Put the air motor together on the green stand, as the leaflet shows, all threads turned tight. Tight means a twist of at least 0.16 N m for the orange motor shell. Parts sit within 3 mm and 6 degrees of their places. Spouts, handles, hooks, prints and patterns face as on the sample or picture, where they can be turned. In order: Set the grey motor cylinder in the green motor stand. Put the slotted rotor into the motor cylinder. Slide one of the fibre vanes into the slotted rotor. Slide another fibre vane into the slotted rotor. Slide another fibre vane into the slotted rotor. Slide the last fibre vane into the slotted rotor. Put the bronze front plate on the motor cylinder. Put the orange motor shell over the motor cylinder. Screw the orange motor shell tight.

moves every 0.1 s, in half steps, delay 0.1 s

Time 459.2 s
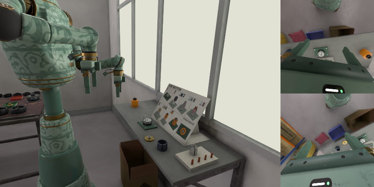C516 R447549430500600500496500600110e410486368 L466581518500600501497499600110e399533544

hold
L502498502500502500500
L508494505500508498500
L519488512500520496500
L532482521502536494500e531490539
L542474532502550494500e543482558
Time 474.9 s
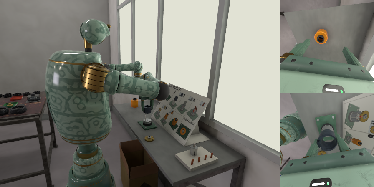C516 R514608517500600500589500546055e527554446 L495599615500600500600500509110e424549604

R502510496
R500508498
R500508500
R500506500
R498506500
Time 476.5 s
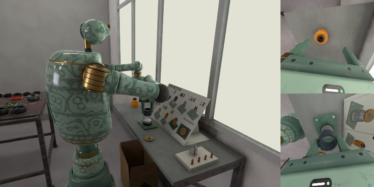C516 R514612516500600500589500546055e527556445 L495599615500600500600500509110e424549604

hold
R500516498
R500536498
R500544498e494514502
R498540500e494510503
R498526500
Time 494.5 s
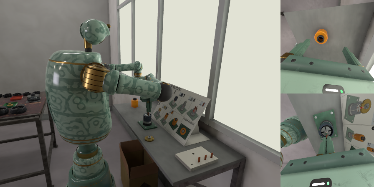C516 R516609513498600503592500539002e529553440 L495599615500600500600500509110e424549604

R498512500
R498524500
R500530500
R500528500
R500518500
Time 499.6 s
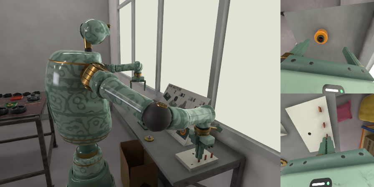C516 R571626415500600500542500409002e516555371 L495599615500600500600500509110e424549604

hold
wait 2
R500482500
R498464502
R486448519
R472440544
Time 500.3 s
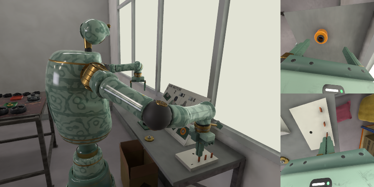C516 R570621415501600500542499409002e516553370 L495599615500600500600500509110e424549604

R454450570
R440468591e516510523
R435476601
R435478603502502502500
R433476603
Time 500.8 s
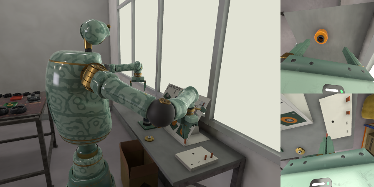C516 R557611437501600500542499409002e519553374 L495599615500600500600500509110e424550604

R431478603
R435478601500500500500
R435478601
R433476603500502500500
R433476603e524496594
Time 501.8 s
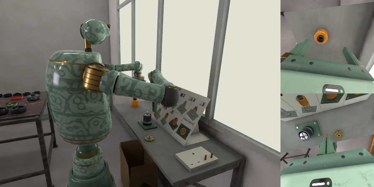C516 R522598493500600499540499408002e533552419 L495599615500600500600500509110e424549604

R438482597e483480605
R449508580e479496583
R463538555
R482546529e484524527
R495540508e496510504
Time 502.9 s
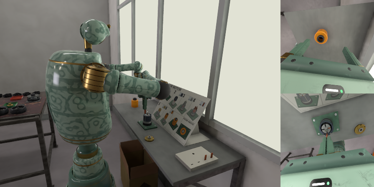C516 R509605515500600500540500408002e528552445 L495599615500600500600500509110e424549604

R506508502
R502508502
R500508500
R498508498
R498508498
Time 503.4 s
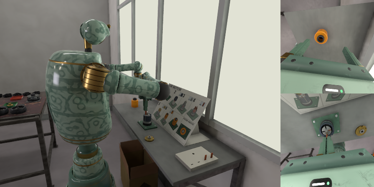C516 R510608515500600500540500408002e528553445 L495599615500600500600500509110e424549604

R500508500
R500506500
hold
hold
hold
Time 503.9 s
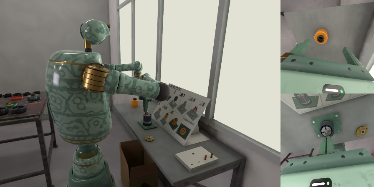C516 R510609515500600500540500408002e527554445 L495599615500600500600500509110e424549604

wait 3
R500516498
R500532498
R500526500
R498512500
hold
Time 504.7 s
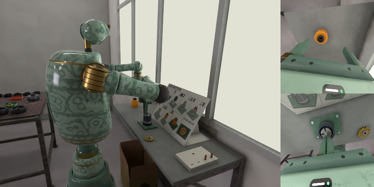C516 R510614515500600500540500408002e527557445 L495599615500600500600500509110e424550604

R500500498500500500511
hold
R500498500
hold
hold
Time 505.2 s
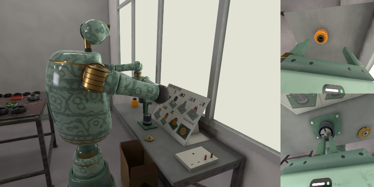C516 R510614515500600500540500408013e527557444 L495599615500600500600500509110e424549604

hold
hold
hold
hold
hold
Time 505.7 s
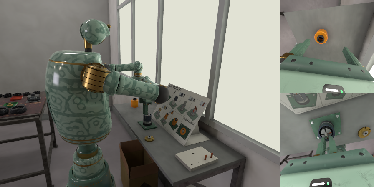C516 R510614515500600500540500408013e527557444 L495599615500600500600500509110e424549604

hold
hold
hold
hold
hold
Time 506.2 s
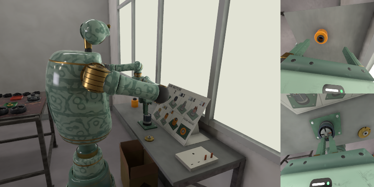C516 R510614515500600500540500408013e527557444 L495599615500600500600500509110e424549604

R498482500
R500460498
R502432496
R507414489
R527418462
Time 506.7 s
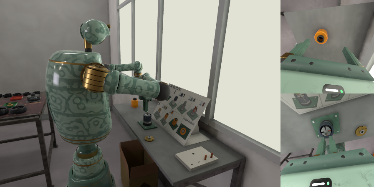C516 R511606515500600500540500408013e528552444 L495599615500600500600500509110e424550604

R550438434
R565478413500498502500
R572512404e519504395
R574530400e509516394
R574532402e500512398
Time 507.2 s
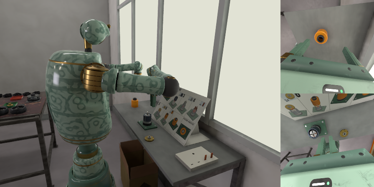C516 R524595497500600501540501409013e534544425 L495599615500600500600500509110e424550604

R572532404e494508403
R572534404498498500500
R572534402
R574532404
R572532404
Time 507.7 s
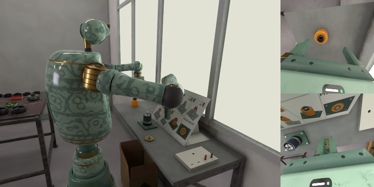C516 R543604470499600500541500409013e532547399 L495599615500600500600500509110e424549604

R572532404
R572532404
R572532404500498498500
R572532404
R572532404
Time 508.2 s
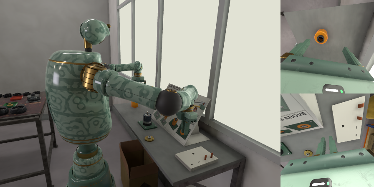C516 R563613444499600500542500409013e526547383 L495599615500600500600500509110e424549604

R568530409
R563526419
R547518442
R527512464
R513506483
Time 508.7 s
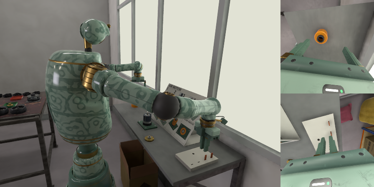C516 R579620423500600500542500409013e524549379 L495599615500600500600500509110e424549604

hold
hold
hold
hold
R500512500
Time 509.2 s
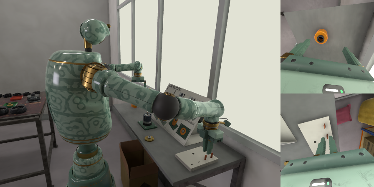C516 R582622419500600500542500409013e524549380 L495599615500600500600500509110e424549604

R500522500
R500522502
R500512502
R498506500
hold
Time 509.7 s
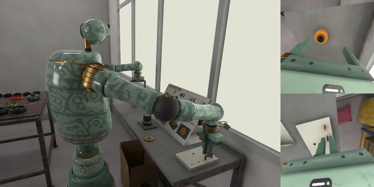C516 R582626420500600500542500409013e524551381 L495599615500600500600500509110e424549604

hold
R500498498500498500487
hold
hold
hold
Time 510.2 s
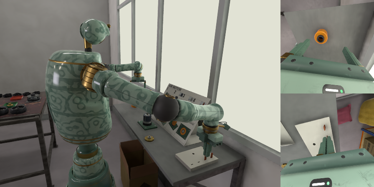C516 R582626419500600500543500410002e524551381 L495599615500600500600500509110e424549604

hold
hold
R498482500
R496464504
R486446521
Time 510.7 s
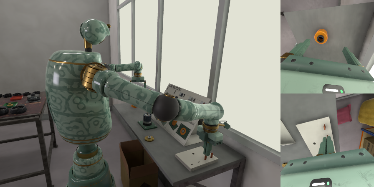C516 R582624419500600500543500410002e524550380 L495599615500600500600500509110e424549604

R472440544
R452452568498502504500
R438468589497502508500
R434476599
R433478603
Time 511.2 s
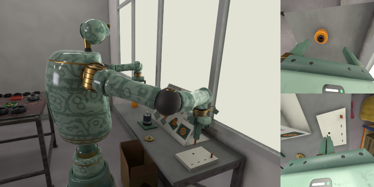C516 R571612436498600499542500409002e525546381 L495599615500600500600500509110e424549604

R433476603500500502500
R432476601
R432478601500502500500
R434478601
R435476601
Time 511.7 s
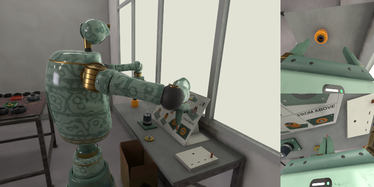C516 R553606464497600498541499409002e531546395 L495599615500600500600500509110e424549604

R434476601
R432478601
R434478601
R434476601
R434476601500502500500
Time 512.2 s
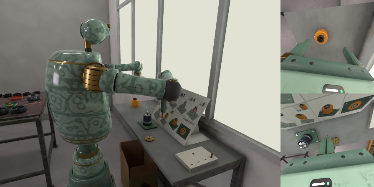C516 R536600492497600498541499409002e534545418 L495599615500600500600500509110e424549604

R434478599
R436482597e476502596
R447510578502500500500
R461538555
R482546527
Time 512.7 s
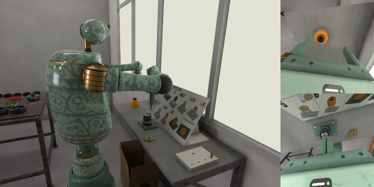C516 R520598516497600498540499408002e530545444 L495600615500600500600500509110e424550604

R496540506
R500522498
hold
hold
hold
R498502498500502500500
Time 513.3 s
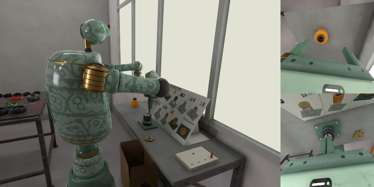C516 R518605519497600498540500408002e527550448 L495599615500600500600500509110e424550604

R498506496
R498508498
R498508500
R498508500
R500508498
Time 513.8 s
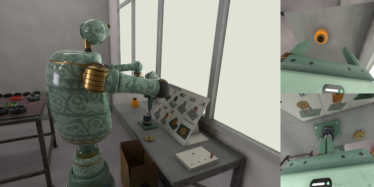C516 R518607518497600498539500408002e527551447 L495599615500600500600500509110e424550604

R500508498
R498508500
R498506500
hold
hold
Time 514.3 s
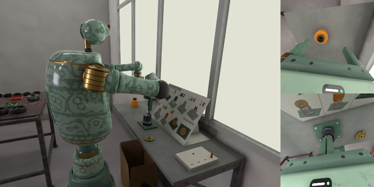C516 R518609518497600498540500408002e527553447 L495599615500600500600500509110e424550604

hold
R500510498
R500524498
R498530500
R498528500
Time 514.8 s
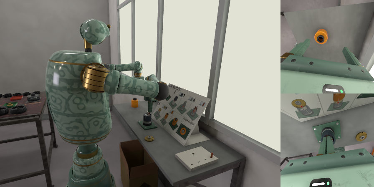C516 R518612518497600498539500408002e527554447 L495599615500600500600500509110e424550604

R498518500
R498510498
hold
R500500500500500500511
hold
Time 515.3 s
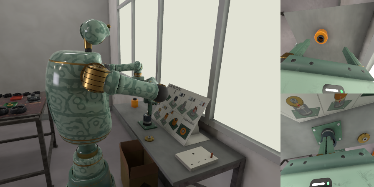C516 R518616518497600498540500408002e526557447 L495599615500600500600500509110e424550604

hold
hold
hold
hold
hold
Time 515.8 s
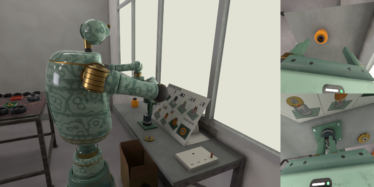C516 R518616518497600498540500408013e526557447 L495599615500600500600500509110e424550604

R498482498
R500460498
R502430496
R505412486
R522418456502500498500
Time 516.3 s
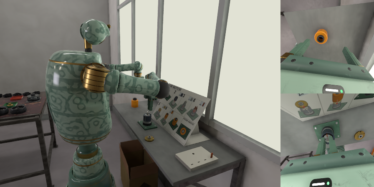C516 R518608518497600498540500408013e527552447 L495599615500600500600500509110e424550604

R540438425502500494500
R552478402e528488400
R555512392e519512389
R555530388500498500500
R557532390
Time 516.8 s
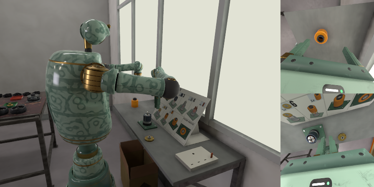C516 R530597495500600500540500408013e534545426 L495599615500600500600500509110e424550604

R557534390
R561534393
R567532397498498500500
R574530402
R580530408
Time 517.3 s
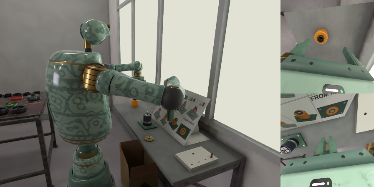C516 R547606466500600500541500409013e532547398 L495599615500600500600500509110e424550604

R585532413
R587530415
R589528417500498500500
R591528417
R591528419
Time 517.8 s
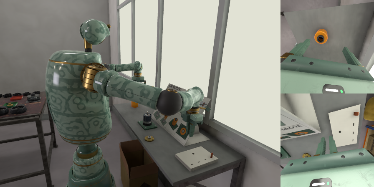C516 R570615443499600500542501409013e527548386 L495599615500600500600500509110e424550604

R585526423
R576524432
R556518450
R537510471
R517502487
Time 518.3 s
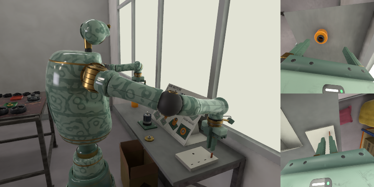C516 R589621424499600500542501409013e528549389 L495599615500600500600500509110e424550604

hold
hold
R500500500
hold
R500502500
R500512500
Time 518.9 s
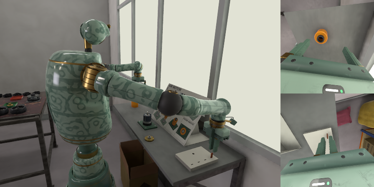C516 R591622424500600500542500409013e529550390 L495599615500600500600500509110e424550604

R502524500500498500500
R502522500
R500514502
hold
hold
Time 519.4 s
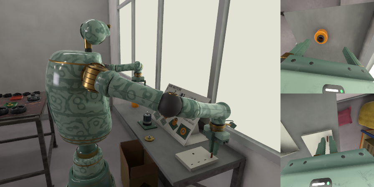C516 R591626424500600500543500410013e529552392 L495599615500600500600500509110e424550604

R500498498500500498487
hold
R498500500
hold
hold
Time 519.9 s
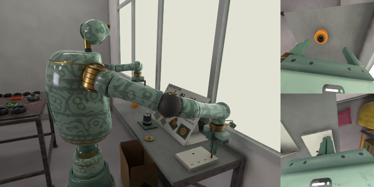C516 R591626424501600500543500410002e529552392 L495599615500600500600500509110e424550604

hold
R498482500
R496462502
R478446518500490500500
R455442538500480502500
R429454560498470504500
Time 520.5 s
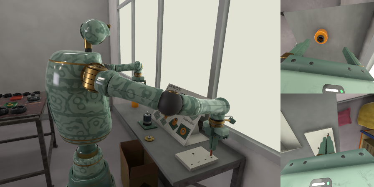C516 R589620425501600500545500411002e528549389 L495599615500600500600500509110e424550604

R410470575495462508500
R401480582496458506500
R403480584500458504500
R403480584500458502500
R403480586500456502500
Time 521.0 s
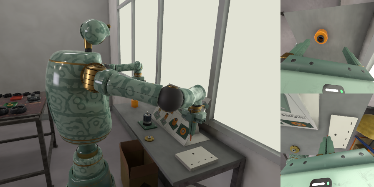C516 R567611445499600497572499431002e528544387 L495600615500600500600500509110e424550604

R404482588500456502500
R406482591500456502500
R414478597500456502500
R419478602500454502500
R425480604502454500500
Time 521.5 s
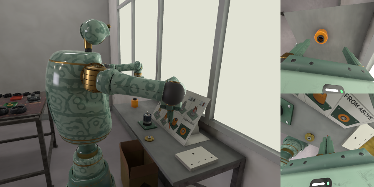C516 R545606467499600496592499462002e533542400 L495599615500600500600500509110e424550604

R431478607502454500500
R435478609500454502500
R437478611500454500500e488492615
R437480611502454500500
R439482607502456500500
